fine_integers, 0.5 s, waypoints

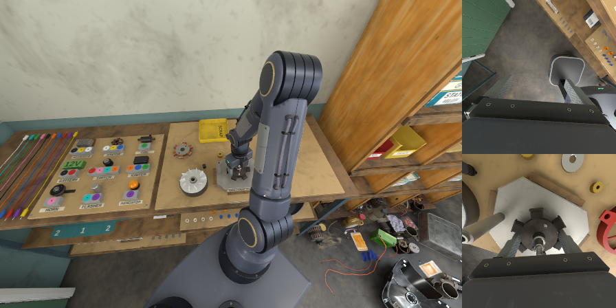R 320 -369 69, 0 0 -100, -14 -99 0, 78. L 326 440 327, 0 0 -100, 0 -100 0, 110. Base. Head -43 52. Camera 27 -51 739, 45 -42 -79, -68 -73 0
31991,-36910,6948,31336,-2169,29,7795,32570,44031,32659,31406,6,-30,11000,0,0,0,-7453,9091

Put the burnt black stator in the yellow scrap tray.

32013,-36853,10531,31385,-1957,45,3822,32599,44036,32650,31390,0,-40,11000,-22,5,-2,-7450,9091
